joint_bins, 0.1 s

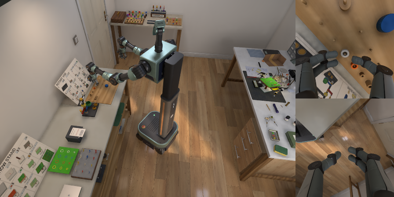R joints 52 -10 56 -6 -107 11, 650 -150 105, 0 0 -100, 100 -10 0, 17, tips 0 -18 146, 12 16 147, -12 16 147. L joints 48 8 50 5 -98 -15, 644 313 36, 0 0 -100, -98 18 0, 30, tips 0 24 129, 12 -23 131, -12 -23 131. Torso joints 749. Base. Camera -660 1081 1384, 40 -52 -75, -79 -61 0

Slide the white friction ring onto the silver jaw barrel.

128 128 128 128 128 128 36 128 128 128 128 128 128 128 128 128 128 128 122 128 133 127 60 128 128 128 128 128 128 128 128 128 128 128 128 128
